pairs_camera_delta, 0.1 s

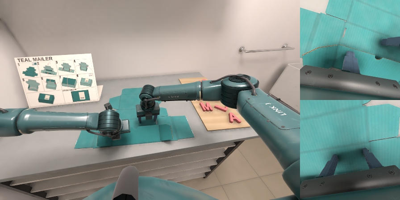R -13 110 640, -3 65 76, 99 -11 12, 70. L -145 150 555, -8 39 92, 98 -12 13, 0. Base. Head -9 41. Camera 1360, 0 -75 -66

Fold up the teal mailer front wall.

R: position x=+3 y=+9 z=+6 rotation rx=-0.6 ry=-0.3 rz=-0.4 grip=+1 | L: position x=+0 y=+14 z=+4 rotation rx=-2.5 ry=+0.1 rz=+0.2 grip=+1 | base forward=+0 left=+0 turn_left=+0.0
